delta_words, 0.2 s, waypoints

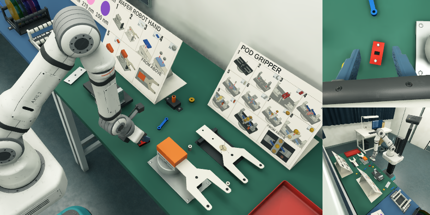R -80 1081 789, 36 85 39, 73 1 -68, 52. Base. Camera 1142, 0 76 65, 100 0 0

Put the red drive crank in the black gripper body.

R right 3 down 19 away 3 B500500500
